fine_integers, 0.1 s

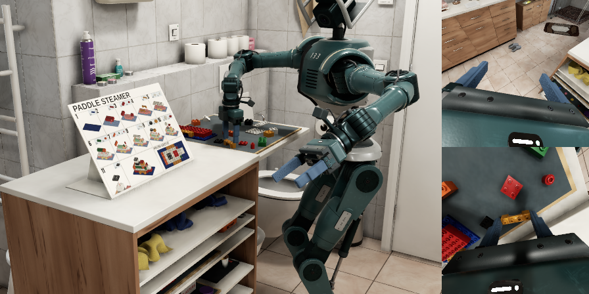R 406 -86 920, 0 -1 -100, -48 88 -1, 60. L 355 837 1098, 82 33 -47, 23 -94 -25, 110. Base. Camera 570 1891 1506, -6 -95 -30, -100 6 0
40619,-8601,91968,7815,-30406,118,6040,35549,83720,109824,-24366,-1096,-13740,11000,0,0,0

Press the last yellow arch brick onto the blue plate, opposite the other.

40605,-8610,91491,7815,-30408,117,6040,35551,83720,109813,-24366,-1093,-13738,11000,-7,25,-1
